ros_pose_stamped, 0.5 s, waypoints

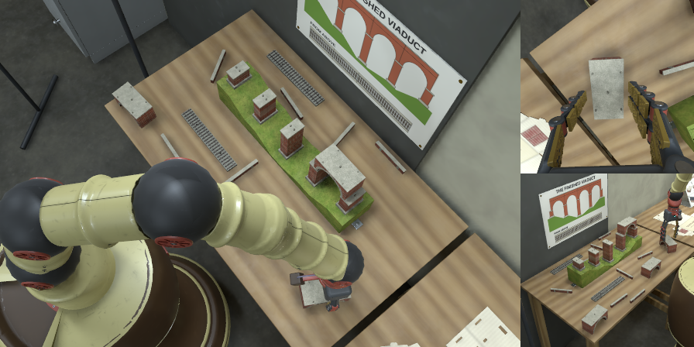R 448 -353 87, 0 0 -100, 50 87 0, 71. Base. Camera 223 -429 1298, 22 31 -93, 78 -63 -3
pose: {position: {x: 0.4477, y: -0.3532, z: 0.0873}, orientation: {x: -0.257, y: -0.966, z: 0.000, w: 0.001}}
gripper: {position: 0.0708}
base: {forward: 0.0000, left: 0.0000, turn_left: 0.000}

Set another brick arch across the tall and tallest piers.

pose: {position: {x: 0.4470, y: -0.3528, z: 0.0649}, orientation: {x: -0.257, y: -0.966, z: 0.001, w: 0.000}}
base: {forward: 0.0001, left: 0.0002, turn_left: 0.000}
